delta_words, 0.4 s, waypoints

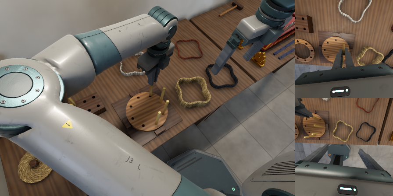R 299 400 341, 0 100 0, 89 0 45, 128. L 48 538 356, 0 100 0, 69 0 73, 11. Base. Camera 701, 5 89 45, 100 -5 0

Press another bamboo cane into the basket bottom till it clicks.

R right 0 L down 25 tipaway 0 close 11
